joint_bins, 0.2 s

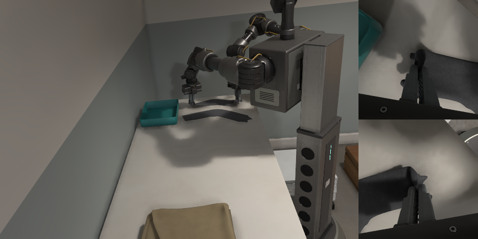R joints 100 23 -121 116 -62 -3 85, 451 -178 42, 1 0 -100, -100 -9 0, 4. L joints 92 -13 -127 42 -53 20 -51, 681 -18 39, 21 -10 -97, -45 -90 0, 5. Torso joints 705. Base. Camera -675 1388 867, 65 -62 -43, -72 -68 -11

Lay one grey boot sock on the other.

133 126 132 134 125 131 137 13 135 135 134 144 124 124 130 15 128 128 128 128
